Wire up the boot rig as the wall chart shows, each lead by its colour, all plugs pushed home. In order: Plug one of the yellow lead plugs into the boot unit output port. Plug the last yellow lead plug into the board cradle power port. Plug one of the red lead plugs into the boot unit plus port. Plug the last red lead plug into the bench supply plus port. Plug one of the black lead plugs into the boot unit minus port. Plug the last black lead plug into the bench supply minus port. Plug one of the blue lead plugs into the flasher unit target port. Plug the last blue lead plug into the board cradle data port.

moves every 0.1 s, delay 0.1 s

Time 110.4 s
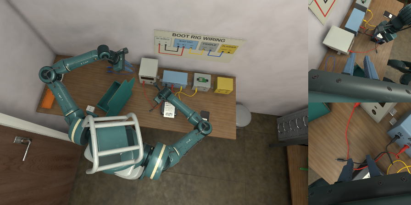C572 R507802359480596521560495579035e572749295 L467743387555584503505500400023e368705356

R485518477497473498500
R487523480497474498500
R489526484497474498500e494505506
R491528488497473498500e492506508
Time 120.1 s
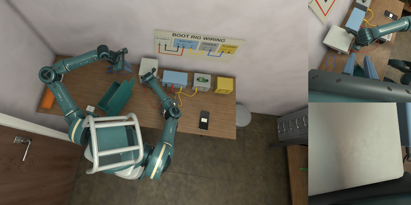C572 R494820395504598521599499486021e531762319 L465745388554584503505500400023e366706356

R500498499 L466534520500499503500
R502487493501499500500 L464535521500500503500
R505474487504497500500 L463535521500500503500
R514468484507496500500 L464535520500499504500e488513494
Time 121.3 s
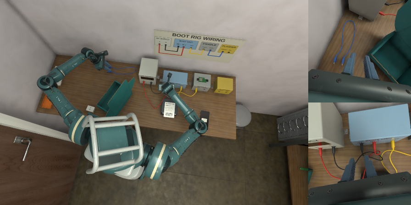C572 R523796380499590545600500501025e569757295 L419789414542591502507499400023e353726352

R536488488506496500500 L465536520500499503500
R530490490505497500500 L468535519500499504500
R525491491504498500500 L473534517500499504500e512510510
R514495495502498500500 L481533513e513509511
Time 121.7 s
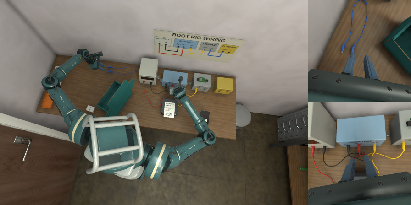C572 R539791375497585552600500507025e578755281 L404805422538593502507499400023e356731355

R505499499501499500500 L488532510501500502500
L496528507500500502500
L501523504500500502500
L503512501
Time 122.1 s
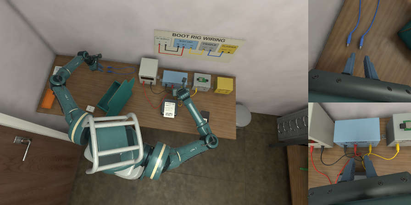C572 R542790374496584554600500509025e580754277 L398818427535594502508499400023e362736359

L501503500
hold
hold
L510504500500499500500
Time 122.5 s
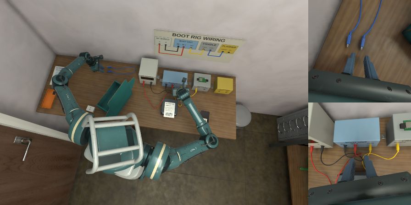C572 R542790374496584554600499509025e580754278 L399822427534594502507500400023e363738360

L519509500
L518512500
L511512500
L505510500
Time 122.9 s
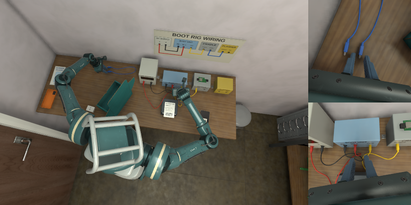C572 R542790374496584554600499509025e580754278 L406826427534594503508500400023e367740362

L501506500
L500503500
L500501500501500500476
hold
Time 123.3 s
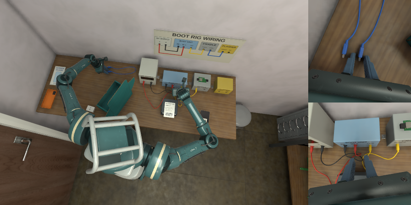C572 R542790374496584554600499509025e580754278 L406828427534594503508500400023e368741362

hold
hold
L500497500
L500484500
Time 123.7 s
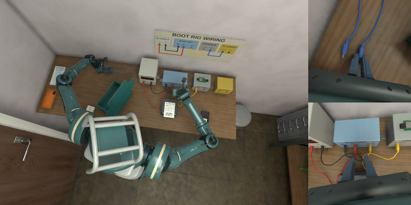C572 R542790374496584554600499509025e580754278 L406828427534594503508501400008e367740362

L500468499
L501454498500497498500
L502446497501494496500
L503440497501491494500e478475483
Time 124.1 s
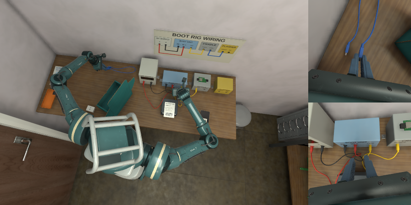C572 R542790374496584554600500509025e580754278 L406812427535593505512501401008e363734359

L503436497501489493500e478479481
L503435496502489492500e478486480
L503435496502489492500e480488479
L503435496502489493500
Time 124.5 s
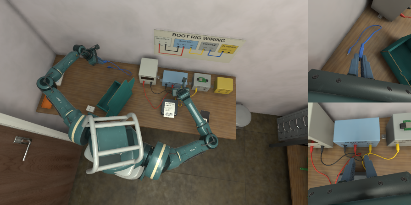C572 R542790374496584554600500509025e580754278 L408785425544589514527502404008e352726351

L503435496501489493500
L503436495501489493500
L502436494502490493500
L502435494503492494500
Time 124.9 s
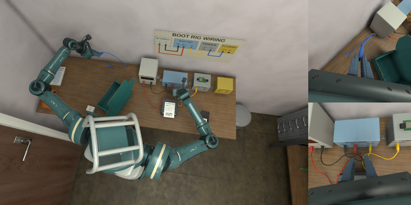C572 R542790374496584554600500509025e580754278 L409756423550583525544501410008e347722344

L502436493502493496500e500484495
L503436492502494497500
L503435491502494496500
L502436491502494496500
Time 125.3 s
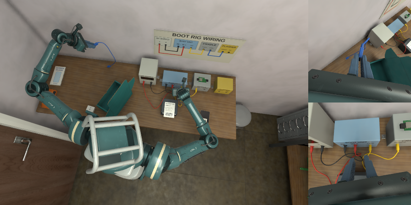C572 R542790374496584554600500509025e580754278 L410728420552579533553501415008e346716342

L502436490503494497500
L502436490503494497500e511474499
L503437490502494496500e513471498
L504436487502494496500e515470498
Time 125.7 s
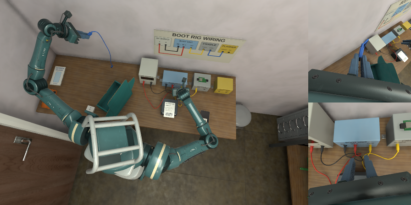C572 R542790374496584554600499509025e580754278 L410700416552575541561501421008e350707342

L506438484503494496500e515471496
L508439481506495493500e511475492
L510439479510495490500
L511439476512495489500
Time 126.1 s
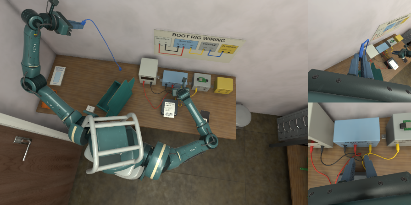C572 R543790374496584554600500509025e580754278 L414672408555567550567500426008e356694340

L513441474512496488500e504490495
L515442471513496487500e505493499
L517445470513496486500e507493500
L522447467514496486500e508491499
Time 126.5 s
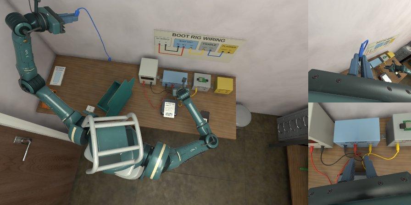C572 R542790374496584554600499509025e580754278 L420646396562545565572501431008e358689338

L527452465512497488500e511488499
L535461461507501493500
L542472459503504497500
L548485460501506499500e525482499
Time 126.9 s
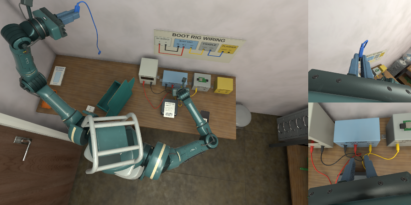C572 R542790374496584554600499509025e580754278 L433627380566526571573500432008e364683337

L551496462500506501500e525486502
L550507465496506504500e526484499
L548514467493505508500
L543518470491504510500
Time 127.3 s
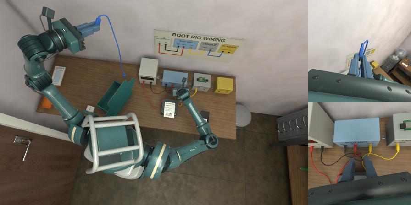C572 R542790374496584554600499509025e580754278 L455627364570531564567500426008e375675336

L537520474490504511500
L531519478491504511500
R500500500 L527517482493503509500
L522515485494502507500
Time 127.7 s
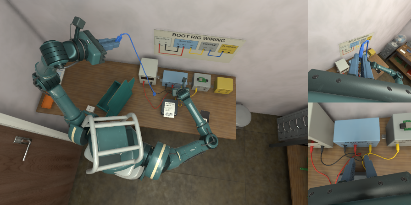C572 R542790374496584554600499509025e580754278 L470635353567550555563501422008e388668334

L517512488495501505500
L509507494497501503500
L503502498
hold
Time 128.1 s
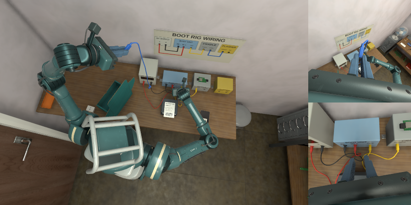C572 R543790373496584554600500509025e580754278 L476640349564558550562500421008e394666333

hold
hold
hold
hold
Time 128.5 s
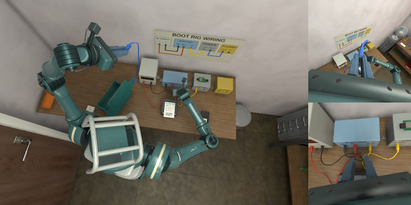C572 R543790374496584554600499509025e580754278 L476640349564558550562500421008e395666333

hold
hold
hold
hold
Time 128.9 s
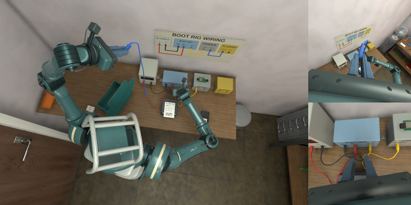C572 R543790374496584554600499509025e580754278 L476640349564557550562500421008e394666333

hold
hold
hold
hold
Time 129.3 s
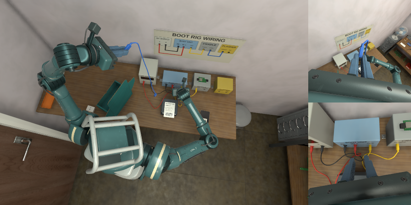C572 R543790374496584554600499509025e580754278 L476640349564557550562500421008e394666333

hold
hold
hold
hold
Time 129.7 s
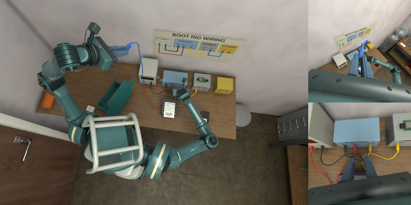C572 R543790374496584554600499509025e580754278 L476640349564557550562500421008e394666333

hold
hold
hold
hold
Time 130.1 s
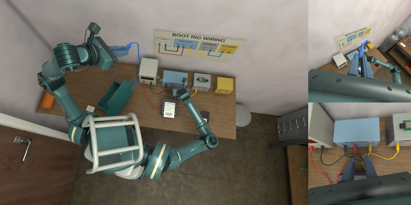C572 R543790374496584554600499509025e580754278 L476640349564557550562500421008e394666333

hold
hold
hold
hold
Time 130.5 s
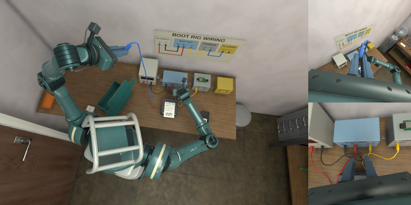C572 R543790374496584554600499509025e580754278 L476640349564557550562500421008e394666333

hold
hold
hold
hold
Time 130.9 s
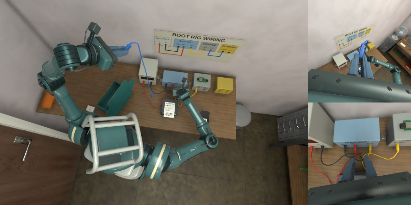C572 R543790374496584554600499509025e580754278 L476640349564557550562500421008e394666333

B500499500
B501496500
B502493500
B503489500
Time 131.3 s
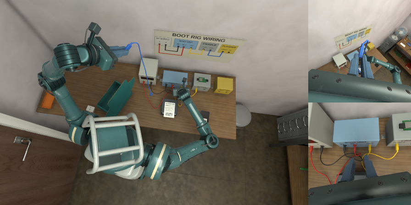C572 R543790373496584554600499509025e581754277 L477640349565557550562500421008e395666332

B504485501
B505481501
L501500500 B506478501
B507475500
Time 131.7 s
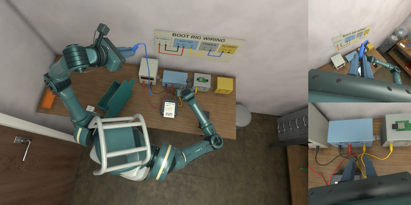C572 R552790372496584554600499509025e590754276 L485640347564557551562500421008e404666331

B508473501
B508471501
B509468501
B509466501
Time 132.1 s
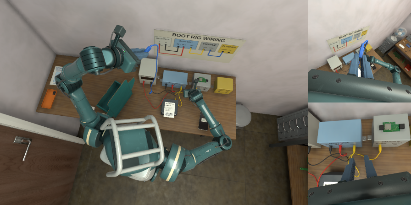C572 R563790371496584554600499509025e599754276 L496640346564557551562500421008e413666330

B510464501
B510463501
B511462501
B510462501
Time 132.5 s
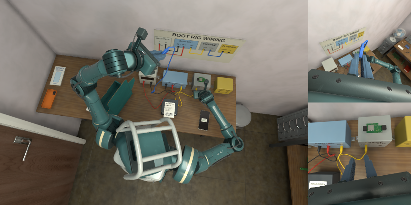C572 R579790369495584554600499509025e615754274 L513640344564557551562500422008e429666327

B510462501
B511462502
B511462502
B510463501
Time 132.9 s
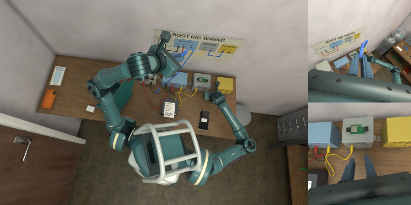C572 R598790367495584554600499510025e636754272 L532640342564557551563500422008e450666324

B509465501
B509466501
B509468501
B508470501
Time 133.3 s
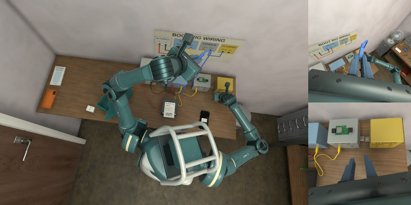C572 R611790366495584554599499510025e648754270 L545640340564557551563500422008e462666323

B508473501
B507476501
B506479500
B505482500
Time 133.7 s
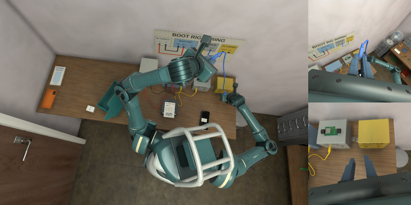C572 R622790365495584554599500510025e660754269 L557640339564558552563500422008e474666321

B504486500
B503489501
B502493501
hold
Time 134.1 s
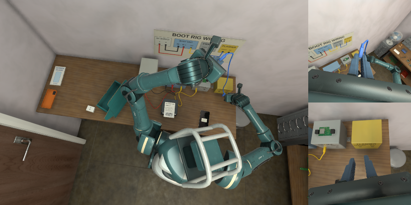C572 R628790364495584554599500511025e667754269 L563640338563557552563500422008e481666320

hold
hold
hold
hold
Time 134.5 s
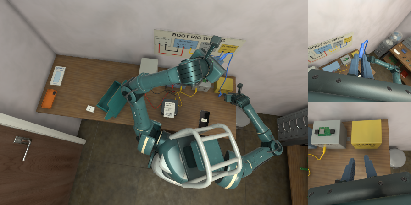C572 R628790364495584554599499511025e668754269 L562640338564557552563500422008e481666320

hold
hold
hold
hold
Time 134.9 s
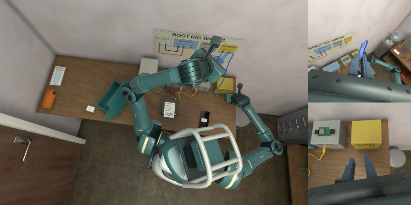C572 R628790364495584554599499511025e668754269 L563640338563557552563500422008e481666320

hold
hold
hold
hold
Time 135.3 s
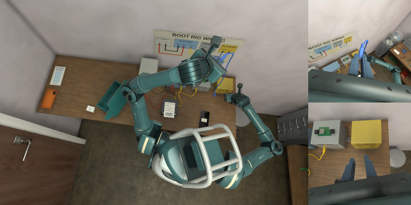C572 R629790364495584554599499511025e668754269 L563640338563557552563500422008e481666320

hold
hold
hold
hold
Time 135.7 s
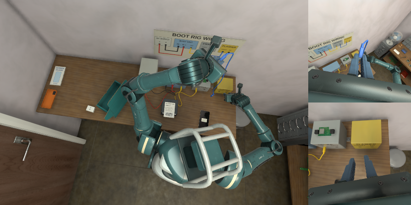C572 R629790364495584554599499511025e668754269 L563640338563557552563500422008e481666320

hold
hold
hold
hold
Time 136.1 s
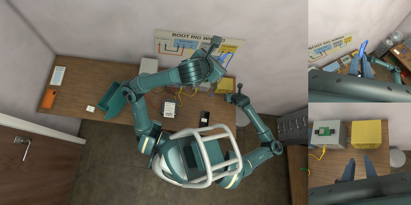C572 R629790364495584554599499511025e668754269 L563640338563557552563500422008e481666320

hold
L500502500
L500514501499501502500
L499527501497503505500
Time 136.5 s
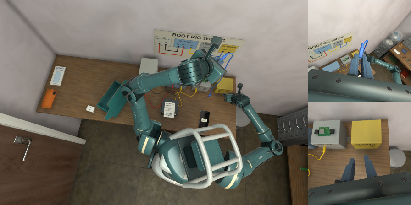C572 R629790364495584554599499511025e668754269 L563641338563558552563500422008e481667320

L499539502495505507500
L499547503495506508500
L500552503495506509500
L499553502494506509500
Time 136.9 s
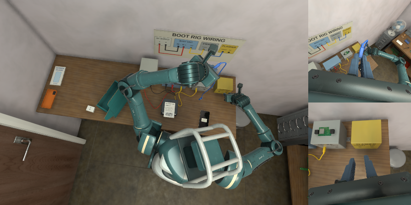C572 R629790364495584554599500511025e668754269 L563659339560567543557501418008e477672328

L499554502494506509500
L499553502494506509500e492518515
L501553503494506510500e494517514
L503553503494506510500
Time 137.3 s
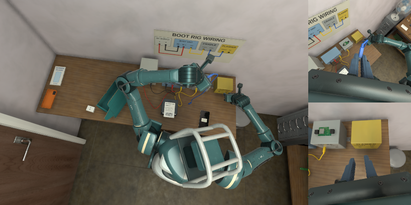C572 R629790364495584554599499511025e668754269 L562682340554578531549501413008e472681336

L507553503495506509500
L511551504496506507500
L517549505497505504500
L522547506499504501500
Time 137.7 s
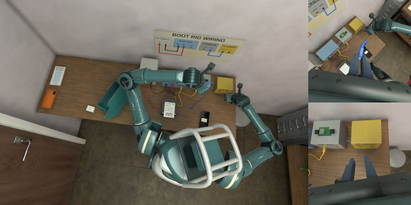C572 R629790364495584554599499511025e668754269 L566705341546586521541500409008e473689343

L526545506500504500500
L529543506500504500500e517512511
L530542505500504500500
L531541505500504500500
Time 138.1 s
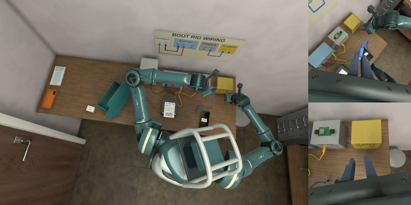C572 R629790364495584554599499511025e668754269 L577725344546587518536500407008e479695349

L532542505500503500500
L532542505500503499500
L531540504500503499500
L531538504500503499500
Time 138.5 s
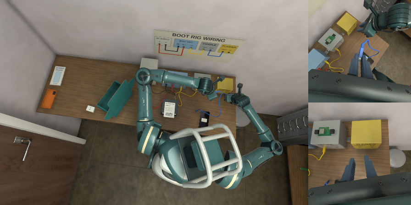C572 R629790364495584554599499511025e668754269 L591744346547587515530500405008e490702353

L528535503501503500500
R500498498500499500507 L524530502502503500500
R500489491498494502500 L516520498509506500500e516501499
R500477482497488505500 L507512494518509500500e511490495
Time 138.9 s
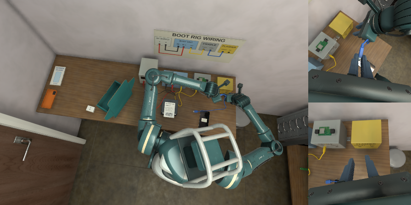C572 R629789363494584554599500512032e668754269 L602758347548587514525502403008e501709356

R500468475496484507500 L503507491522510500500
R500463470495481508500 L503507490522510500500
R500459468494478509500 L504507491522510500500
R500458466494477509500 L504507490522510501500
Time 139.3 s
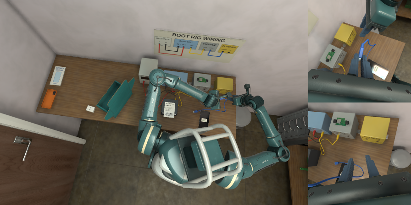C572 R629773350470586542591513540032e673747260 L604762342552578536508537407008e508704353

R498460466493477509500 L504507490522510501500
R496466468493477509500 L504507489521510501500
R493475471493477509500 L504507489522510500500
R489486474494477509500 L505506489522510500500
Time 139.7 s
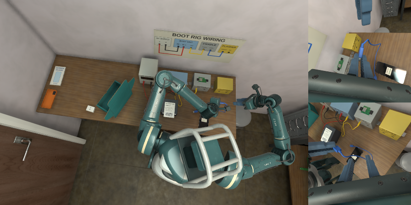C572 R628759338451584523574526563032e674743258 L606765338557566549496562422008e514702350

R484499479494478509500 L505506489522510501500e524495488
R480509484494481507500 L505506489521510501500e524495487
R481514490495485505500 L504507488521510501500e525498486
R485514495497490504500 L504506489520509500500e524500486
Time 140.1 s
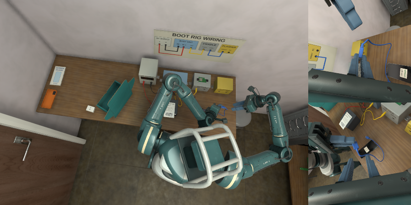C572 R621760329439579498548539579032e673745262 L608768333565549558484584447008e524700345

R492509498498495503500 L502503492513506500500
R498504499499498501500 L501501497
hold
hold
